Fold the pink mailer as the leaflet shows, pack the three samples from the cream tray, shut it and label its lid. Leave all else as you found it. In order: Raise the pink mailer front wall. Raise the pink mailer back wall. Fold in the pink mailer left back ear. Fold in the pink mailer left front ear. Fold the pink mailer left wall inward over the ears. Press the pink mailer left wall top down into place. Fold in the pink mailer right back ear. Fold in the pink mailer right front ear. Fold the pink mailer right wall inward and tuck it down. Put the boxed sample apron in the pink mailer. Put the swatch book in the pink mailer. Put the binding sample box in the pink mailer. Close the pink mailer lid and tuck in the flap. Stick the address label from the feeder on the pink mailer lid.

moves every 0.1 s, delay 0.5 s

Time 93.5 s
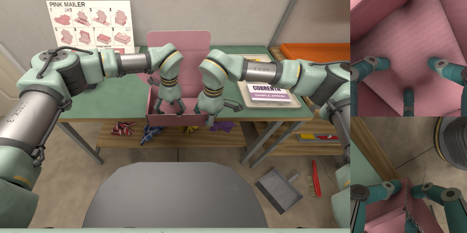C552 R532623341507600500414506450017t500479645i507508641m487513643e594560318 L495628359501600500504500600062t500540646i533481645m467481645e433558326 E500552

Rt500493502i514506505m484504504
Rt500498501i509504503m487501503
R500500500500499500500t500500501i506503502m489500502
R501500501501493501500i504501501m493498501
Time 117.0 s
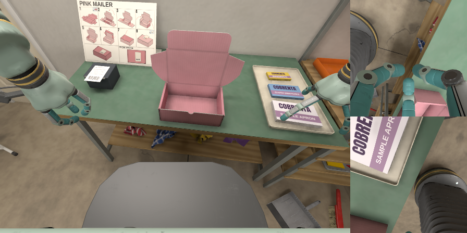C552 R611601332499600503471503404142t500404637i583548638m417548638e641546267 L432585319499598520429485569014t500515646i513492646m487492647e369521275 E500552

hold
hold
hold
hold
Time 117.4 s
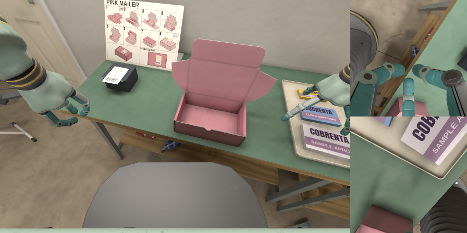C553 R611601331499600503471503404142t500404637i583548638m417548638e642546264 L432585317500598520429485569014t500515646i513492646m487492647e369521273 E500552

hold
hold
E497500
E479497
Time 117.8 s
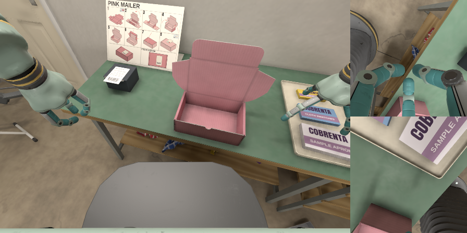C552 R611601332499600504471503404142t500404637i583548638m417548638e641546267 L432584318500598521429485569014t500515646i513492646m487492647e369521275 E500552

E450493
E420488
E405486
L500499499 E412487
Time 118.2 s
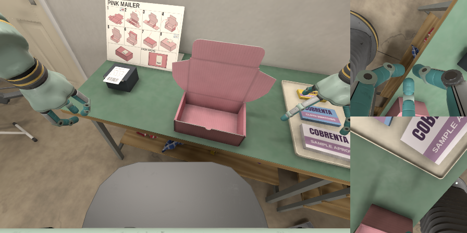C552 R611601332499600503471503404142t500404637i583548638m417548638e641546266 L432585318500598521429485569014t500515646i513492646m487492647e370521275 E500552

E439491
hold
hold
hold
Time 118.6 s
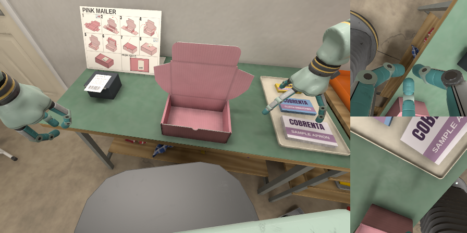C551 R593601348499600503487503401142t500404637i583548638m417548638e634546288 L419585305496598520419485556014t500515646i513492646m487492647e364522252 E490551

hold
R500499499
hold
R502499499
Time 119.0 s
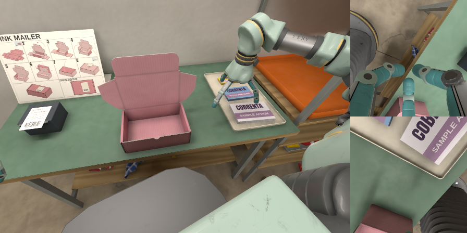C548 R553602370498600503517503402142t500404637i583548638m417548638e610547325 L401586277490598518405485529014t500515646i513492646m487492647e364522210 E473548

R521502499500501500500
R548506498499502499500
R570509497
R579512497498502498500
R569518497498502498500
R552526497
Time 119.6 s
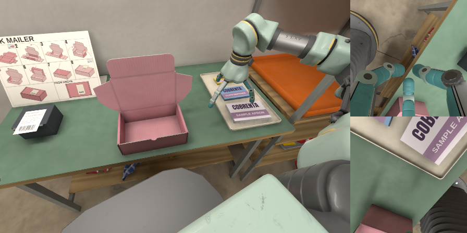C548 R552602371498600503519503402142t500404637i583548638m417548638e609547327 L400586275490598518405485528014t500515646i513492646m487492647e365522208 E472548

R531523498
R515514499500501499500
R505504499
hold
